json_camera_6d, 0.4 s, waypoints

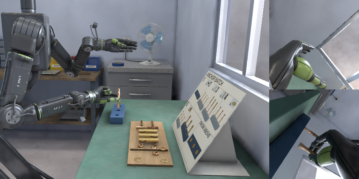R -86 44 1316, 98 3 18, -17 -20 97, 6, tips 15 36 124, 23 57 125, 6 57 125, -10 43 56, -22 42 51. L -26 -239 1405, 87 22 -44, -49 24 -84, 96, tips 15 12 123, 21 -106 124, 4 -106 125, -13 -107 122, -28 -104 102. Base. Camera 441, 2 -97 -23
{"right": {"position": [-0.086, 0.044, 1.316], "rotation": [-0.069, 0.979, 0.189, -0.167, -0.198, 0.966], "gripper": 0.006, "thumb": [0.015, 0.036, 0.124], "index": [0.023, 0.057, 0.125], "middle": [0.006, 0.057, 0.125], "ring": [-0.010, 0.043, 0.056], "little": [-0.022, 0.042, 0.051]}, "left": {"position": [-0.026, -0.239, 1.405], "rotation": [0.079, -0.946, -0.316, -0.486, 0.240, -0.840], "gripper": 0.096, "thumb": [0.015, 0.012, 0.123], "index": [0.021, -0.106, 0.124], "middle": [0.004, -0.106, 0.125], "ring": [-0.013, -0.107, 0.122], "little": [-0.028, -0.104, 0.102]}, "base": [0.000, 0.000, 0.000]}

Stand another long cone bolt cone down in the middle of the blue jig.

{"right": {"position": [-0.088, 0.049, 1.317], "rotation": [-0.072, 0.979, 0.189, -0.168, -0.198, 0.966], "gripper": 0.000, "thumb": [0.017, 0.055, 0.117], "index": [0.021, 0.047, 0.121], "middle": [0.005, 0.046, 0.120], "ring": [-0.010, 0.042, 0.056], "little": [-0.022, 0.041, 0.051]}, "left": {"position": [-0.026, -0.239, 1.405], "rotation": [0.079, -0.945, -0.316, -0.486, 0.240, -0.840], "gripper": 0.096, "thumb": [0.015, 0.012, 0.123], "index": [0.021, -0.106, 0.124], "middle": [0.004, -0.106, 0.125], "ring": [-0.013, -0.107, 0.122], "little": [-0.028, -0.104, 0.102]}, "base": [0.000, 0.000, 0.000]}
